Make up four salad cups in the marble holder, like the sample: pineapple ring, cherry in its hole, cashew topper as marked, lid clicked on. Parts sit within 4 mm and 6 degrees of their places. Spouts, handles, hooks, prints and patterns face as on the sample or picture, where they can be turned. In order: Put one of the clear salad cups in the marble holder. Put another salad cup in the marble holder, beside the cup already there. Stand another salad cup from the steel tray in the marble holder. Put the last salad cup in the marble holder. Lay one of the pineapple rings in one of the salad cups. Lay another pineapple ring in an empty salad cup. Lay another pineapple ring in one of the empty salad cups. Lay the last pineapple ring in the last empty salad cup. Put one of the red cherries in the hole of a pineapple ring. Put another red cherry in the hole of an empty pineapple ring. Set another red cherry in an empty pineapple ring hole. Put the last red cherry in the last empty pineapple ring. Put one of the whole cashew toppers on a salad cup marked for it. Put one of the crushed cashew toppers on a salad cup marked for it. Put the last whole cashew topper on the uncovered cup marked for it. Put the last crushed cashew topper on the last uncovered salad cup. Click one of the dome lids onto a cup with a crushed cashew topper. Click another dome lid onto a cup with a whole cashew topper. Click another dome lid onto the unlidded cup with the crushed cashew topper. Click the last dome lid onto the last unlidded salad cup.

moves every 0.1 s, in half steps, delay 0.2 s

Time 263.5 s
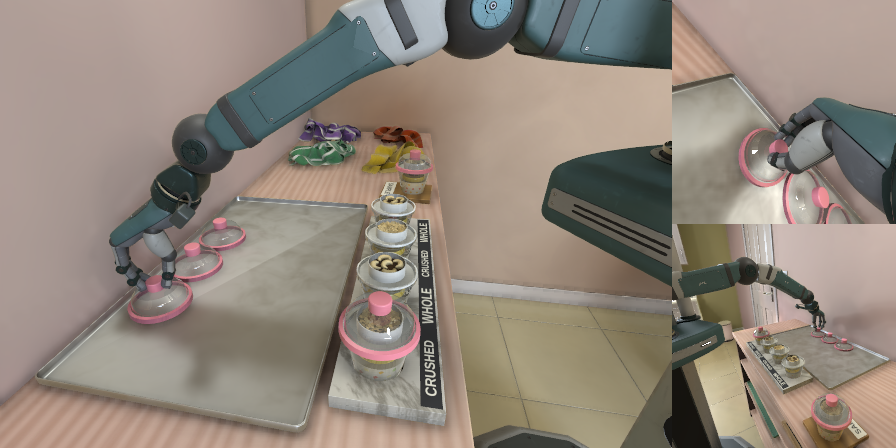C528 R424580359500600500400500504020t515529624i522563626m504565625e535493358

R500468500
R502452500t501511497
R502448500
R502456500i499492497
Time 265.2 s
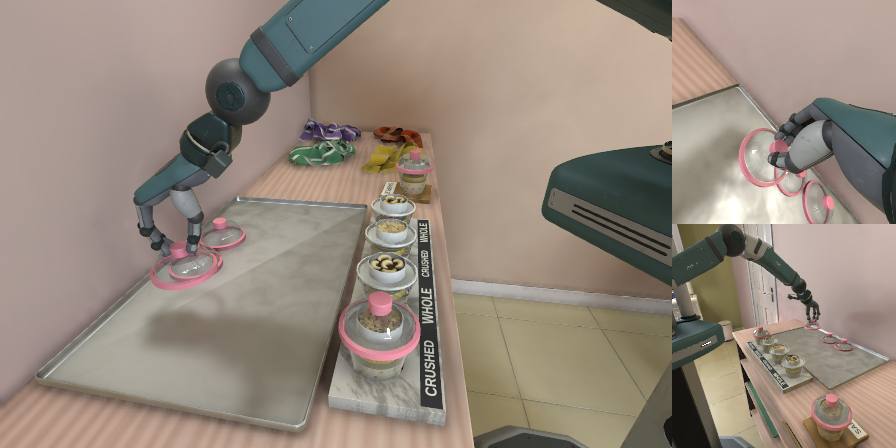C528 R443563357499600500400499503020t515529625i522562626m504564625e548461357

R602484493
R602484492500498498500
R602484492
R602484492t502513496
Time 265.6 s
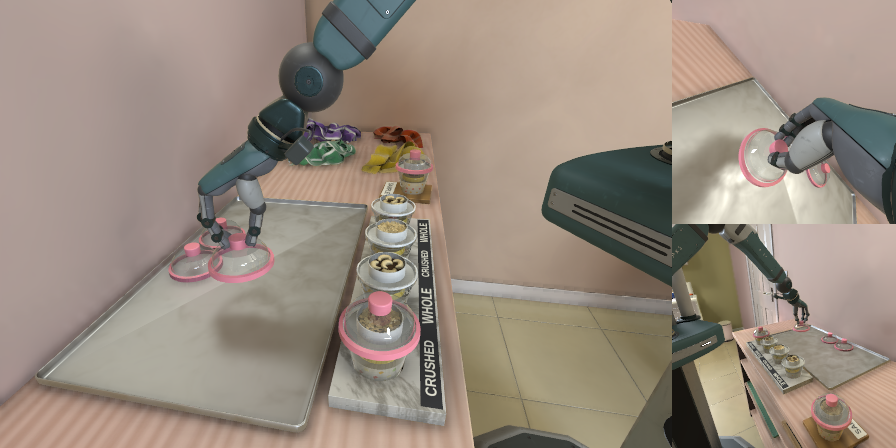C528 R466560356499600500400499503020t515529625i522562626m504564625e562446356

R600484492
R602484492500498498500
R598486492
R592486493
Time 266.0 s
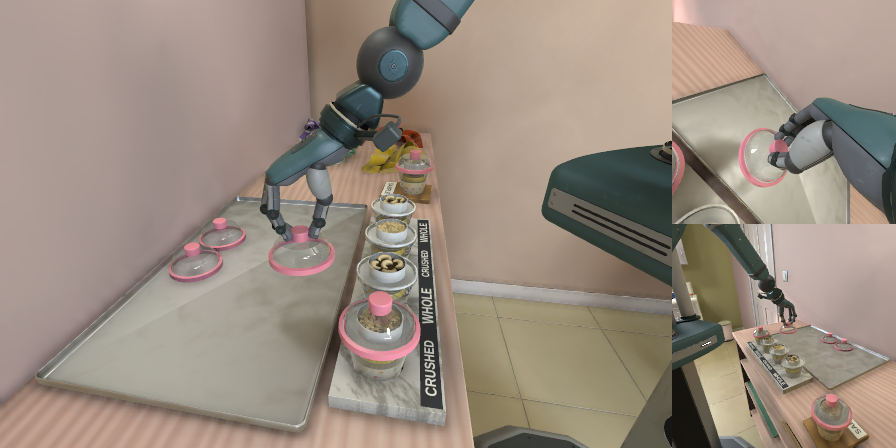C528 R488556354499600500400499503020t515529624i522562626m504564625e576436356

R582492493500498498500
R570500493
R550512497
R526526499
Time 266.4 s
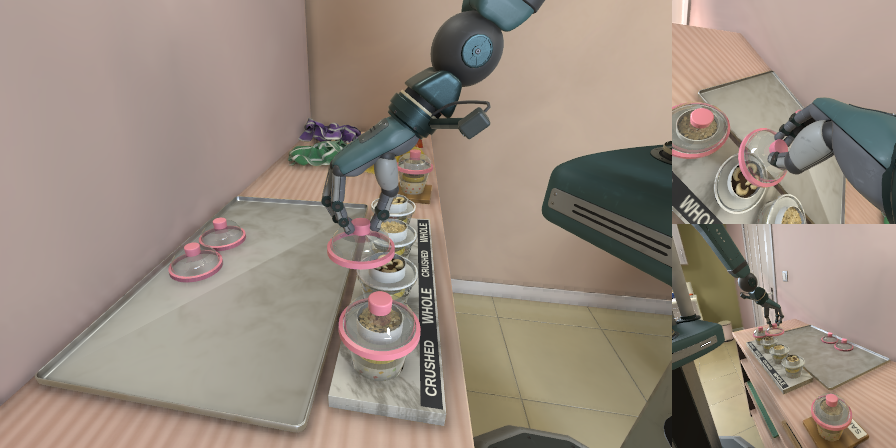C528 R508554353499600500400499501020t515529624i522562626m504564625e589430355

R510534498
R502530500
R502524500
R502522500
